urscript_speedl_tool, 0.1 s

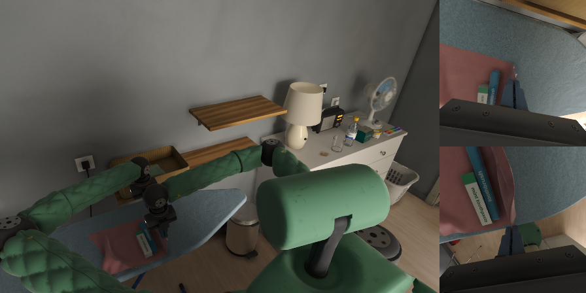R -184 897 763, 6 100 3, 86 -7 51, 2. L -283 898 932, 7 100 3, 86 -7 50, 2. Base. Camera 975, 2 53 85, 100 -4 0

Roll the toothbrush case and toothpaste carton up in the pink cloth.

speedl(in_tool([0.000, -0.075, -0.029, -0.13, -0.01, 0.01]), a=5) # right
rq_move(255) # right
speedl(in_tool([0.007, -0.080, -0.028, -0.12, -0.02, 0.00]), a=5) # left
rq_move(255) # left
set_base([0.000, 0.000, 0.00])
